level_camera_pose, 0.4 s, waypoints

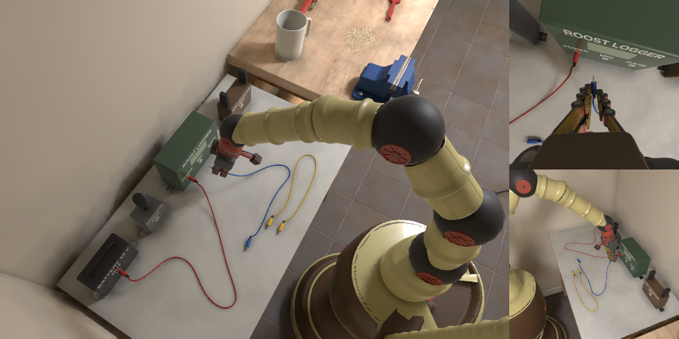R -98 995 518, -21 97 13, 26 -7 96, 10. Base. Camera 1087, 1 89 46, 100 -1 0
R476749380479597513526493596010 B500500500

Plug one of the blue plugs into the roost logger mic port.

R471756386498600502544499590005
